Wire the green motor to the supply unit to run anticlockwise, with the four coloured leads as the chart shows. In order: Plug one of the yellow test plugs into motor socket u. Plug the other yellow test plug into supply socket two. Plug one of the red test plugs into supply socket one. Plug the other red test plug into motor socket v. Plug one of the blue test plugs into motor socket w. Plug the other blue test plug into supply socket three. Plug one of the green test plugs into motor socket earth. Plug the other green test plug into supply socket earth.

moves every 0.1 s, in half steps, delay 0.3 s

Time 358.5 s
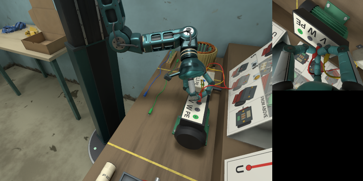C540 R556605357530585456549526583007t500486636i507504633m488507636e482562404

R497510501
R497508501
hold
hold
R499508502
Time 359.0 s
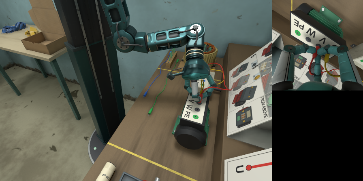C540 R556606357522592467548519586007t500486637i507504633m488507637e487561402

hold
hold
R500500500500500500500
hold
hold
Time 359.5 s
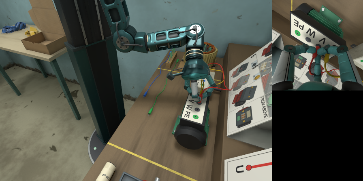C540 R556606357522592467548519586007t500486637i506504633m488507637e487561402

hold
R500500500
hold
hold
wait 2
Rt500506496i495497496m509495494
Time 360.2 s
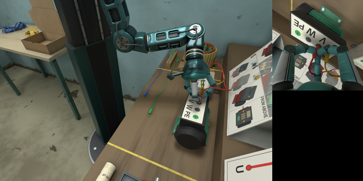C540 R556606357522592467548519586007t500486637i506504633m488507637e487561402

Rt500499500i499500500m501500500
Ri501500500m499500500
Rt500498500i502501500m498501500
Rt500498500i503502500m498501500
Rt500497500i504502501m497502500
Rt500496499i506504501m497502499
Rt500498499i506503502m498501499
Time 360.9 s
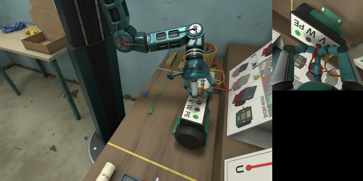C540 R556606357522592467548519586010t500484637i507504633m487508638e487561402

Rt500500499i505503502
Rt500501500i503502502
R501498498506496505500
R500498496515488514500
R501498494523484520500
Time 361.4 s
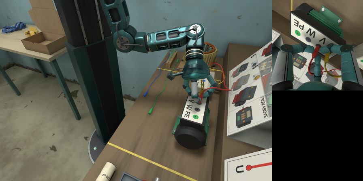C540 R556606357522592467548519586019t500481636i514508635m484509637e487561402

R504496493525482521500
R504496491525482521500
R504496491525482521500t500501500m501500500
R504496493519488516500t500505500i496498501m505497500
R504498497510494507500t500505500
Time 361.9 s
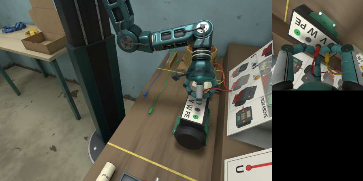C540 R557606356512598485535510593020t500482637i515509636m484509637e492560400

R500500500t500505500i496498500m505497500
Rt500504500m505497500
Rt500504500i500500499m500500499
Rt500500499i498499498m502499498
Rt500506495i489494493m510494492
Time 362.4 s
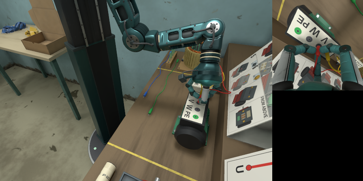C540 R557605355503600496527503596011t500487637i513507637m488507637e498558396

Rt500511491i482490487m518490486
Rt500515489i479488482m521488482
Rt500510492i484491487m516491487
Rt500511492i483490486m517490486
Rt500510493i484491488m515491488
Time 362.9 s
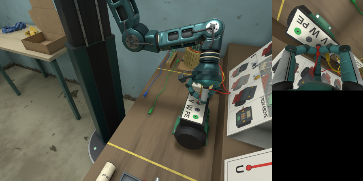C540 R557605355503600496527503596008t500489636i512507636m490506636e498558396

R500500500
R497502501t500510492i483490487m516491487
R496506503t500510493i484491488m515491488
R496514503
R496522503t500511492i483490486m517490486
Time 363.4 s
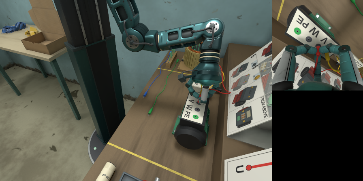C540 R557605356503600496527503596007t500489636i512507637m490506637e498558396

R496528503t500513491i481489484m519489484
R495530502t500514489i479488482m520488482
R495532502
hold
hold
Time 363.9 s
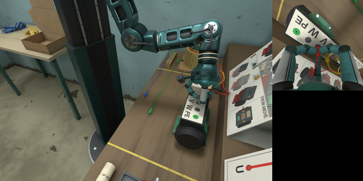C540 R557607356505600495528503596007t500489636i511507636m490506636e497558396

R495526502
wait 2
R497512501t500513490i480489484m520489483
R498500499t500507494i487492490m513493489
R500498500t500496499i499500497m500500496
Rt500489501i508504500m491505500
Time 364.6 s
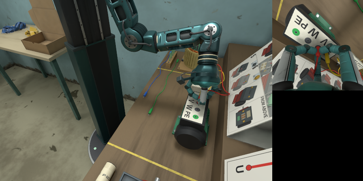C540 R557607356505600495527503596008t500489635i512507636m490506636e497558396

Rt500487502i509505501m490506501
R497492501i510506502m489506502
R498466499t500497501i504502501m496503501
R500434500498500499500
R502410505494500490500t500501500m501499500
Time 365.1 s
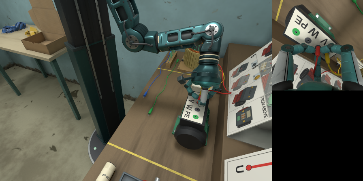C540 R557607356503600496527503596022t500480636i516509635m484509636e498558396

R497408514488500479500
R481436524480500463500
R462472532476504455500
R432508533476518455500
R406534527481532462500
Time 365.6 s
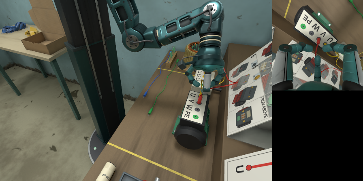C540 R557590357511599492528505596030t500477637i520512636m480512637e497559397

R388550519489542477500
R384558510496548494500
R383560502501552507500
R385562499502550519500
R384560496503546526500
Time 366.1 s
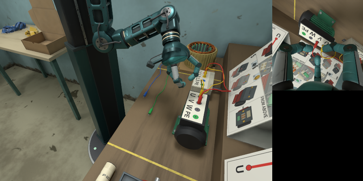C540 R539592363538587469548510587029t500477637i520512636m480511637e463563406

R381558493506542532500
R381556488511536537500
R382556486515534538500
R385554485516538539500
R390552484519542538500
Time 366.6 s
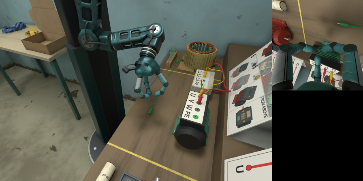C540 R508607362509591459578519560029t500477637i520512636m480511637e451561409

R400548482519546534500
R407544481517550529500
R418536482511544523500
R427530484505536518500
R440526486498524513500
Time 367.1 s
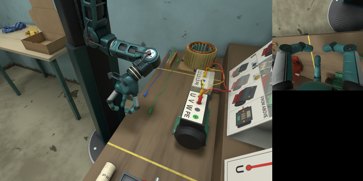C540 R477621359467592478585539535029t500477637i520512636m480511637e458561414

R453520490496514507500
R476510495496506504500
hold
hold
R501500498500500500500
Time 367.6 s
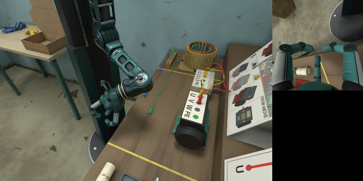C540 R459629356451587494586549512029t500477637i520512636m480511637e467563411

hold
hold
hold
B493500505
B481500513
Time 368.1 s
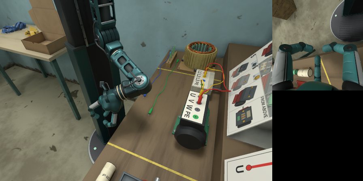C540 R458629355450587494586550511029t500477637i520512636m480511637e467563411

B467499523
B456499532
B446498538
B439498542
B434497545
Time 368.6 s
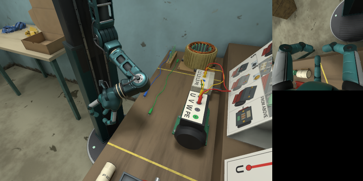C540 R456630360450586492585550514029t500477637i520512636m480511637e463563416

R501500498 B433497545
B436497543
B442498539
B450498534
B460499527
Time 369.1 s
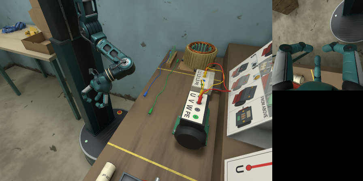C540 R443629383452586485582550526029t500477637i520512636m480511637e441563439

B473499518
R502502496 B487500508
B500500506
B509500513
B516500527
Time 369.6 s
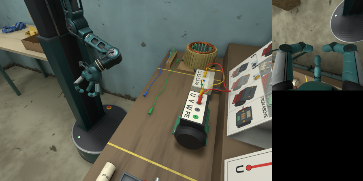C540 R430629399455587479579550535029t500477637i520512636m480511637e423563455

R505500498 B522500541
B528501552
B533502563
B537502571
B540502575
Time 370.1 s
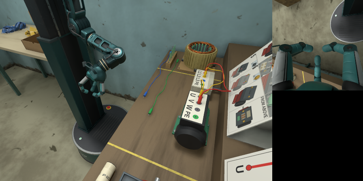C540 R438629398456587476576550541029t500477637i520512636m480511637e427563453

B543503579
B544503583
R501500503 B544503582
B543503579
B541503575
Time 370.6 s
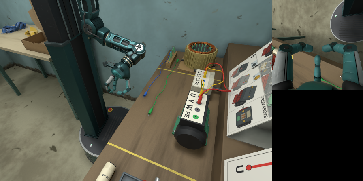C540 R471629398463587466564550559029t500477637i520512636m480511637e446563449

B537503569
B532502561
B527502549
B521501538
B515501526
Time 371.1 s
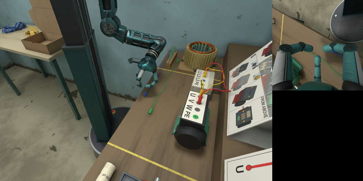C540 R506629408474586457545550574029t500477637i520512636m480511637e468563450

R496500498 B508501513
hold
hold
hold
hold
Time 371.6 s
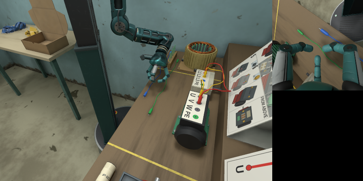C540 R520629416479586454536550579029t500477637i520512636m480511637e477563452

hold
R500502500
R485516499
R469530500
R461538498500502500500
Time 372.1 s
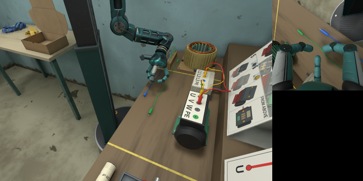C540 R520629416479587454536550579029t500477637i520512636m480511637e477563452

R462538499
R464538500
R465540498
R473540491
R483540485
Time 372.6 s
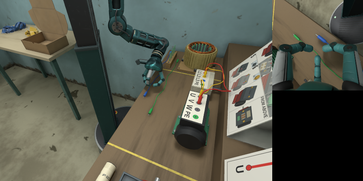C540 R513636415479586454536550578029t500477637i520512636m480511637e475562452

R493532483
R495524487t500503500i498499500m502499500
R498516495t500505500i496497500m504497500
R501510498
Rt500504500i497498501m504498501
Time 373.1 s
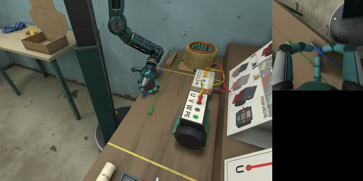C540 R507646413479586454536550578029t500477637i520512636m480511637e475562453

Rt500504500i497498501m503498501
Ri497498501m504498501
Rt500500499i500500501m501500500
Rt500502498i497498498m503498498
Rt500504497i495497496m505497496
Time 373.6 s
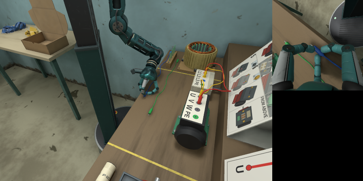C540 R507648412480587455537550579018t500483637i516509636m485509636e476562453

Rt500504498i495497497
hold
Rt500501500
hold
R499504497t500500501
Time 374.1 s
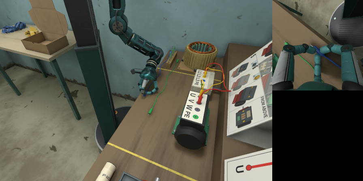C540 R507648412479587455536550579013t500487634i514508635m488507635e476563453

hold
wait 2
R496486494t500502500i493497497m507497496
R494468486500502500500i492496496m508496495
R485450468503504499500i493497496
R476442453503506499500i493497495
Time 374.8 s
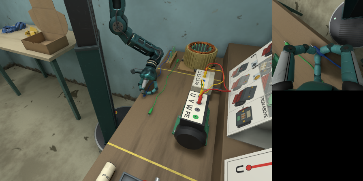C540 R507648412479587455536550579012t500487634i514508635m488507635e476563453

R473442446506510501500i493497495m508496494
R474448445511514501500i493497495m508496494
R475454441511512496500i492497495m508496494
R473458438507506490500i492497495m508496494
R471460437495498479500i492497495m508496494
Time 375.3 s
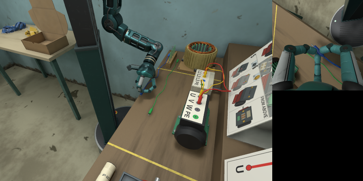C540 R502635402477589460541546579011t500488634i513508635m488507635e468561458

R467460435484494474500i492497495m508497494
R467462437482496473500i492497495m508497494
R467462432485502477500i492497495m508497494
R466460423487506476500i492497495m508497494
R465456412489508477500i492497495m508497494
